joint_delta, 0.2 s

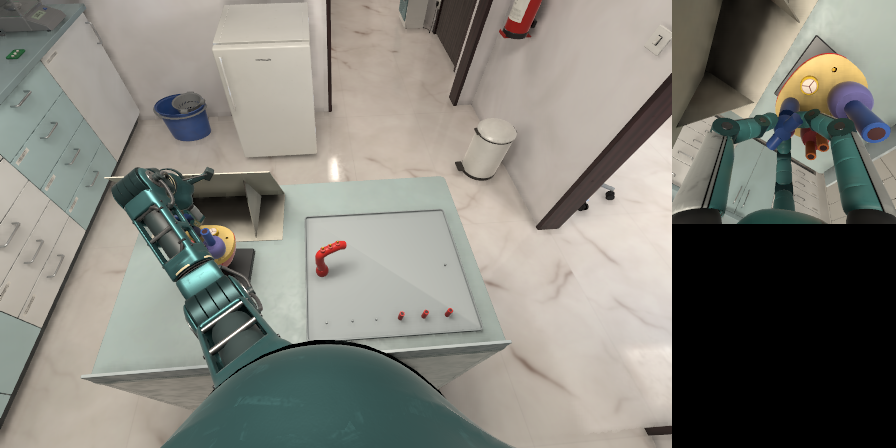R joints -36 43 66 -24 -67 -143, 604 322 1084, 15 8 -99, -99 -2 -15, 19, tips 0 -17 151, 16 9 151, -16 9 151. Torso joints 837. Base. Head -5 54. Camera 102 -6 1721, 58 -5 -81, -9 -100 0

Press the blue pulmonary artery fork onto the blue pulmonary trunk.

R498504483494503508485t500523487i471483479m529483479 B500500500 E501500
